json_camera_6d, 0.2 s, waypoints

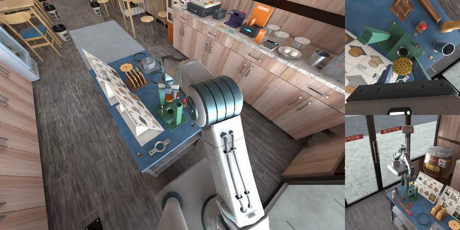R -20 -113 713, 0 53 85, 99 11 -7, 55. Base. Head 56 59. Camera 1533, 0 -52 -85
{"arm": {"position": [-0.020, -0.113, 0.713], "rotation": [0.127, -0.840, 0.527, 0.992, 0.109, -0.065], "gripper": 0.055}, "base": [0.000, 0.000, 0.000], "head": [0.973, 1.024]}

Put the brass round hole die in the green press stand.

{"arm": {"position": [-0.019, -0.097, 0.737], "rotation": [0.130, -0.841, 0.525, 0.992, 0.112, -0.065], "gripper": 0.045}, "base": [0.000, 0.000, 0.000], "head": [0.973, 1.023]}
